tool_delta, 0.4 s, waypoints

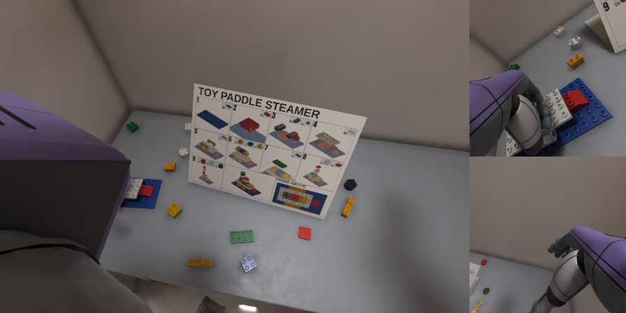R 381 15 204, 0 100 0, 50 0 87, 96, tips 15 -12 123, 21 106 124, 4 106 125, -13 107 122. L -319 579 278, 0 100 0, -6 0 -100, 0, tips 17 -37 107, 19 -52 108, 6 -44 74, -10 -40 66. Base. Head 30 55. Camera 614, 0 82 57, 100 0 0

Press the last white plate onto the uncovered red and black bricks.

R500500500 L499502512500500500500t500495500i500500500m500500500r500500500 B500500500
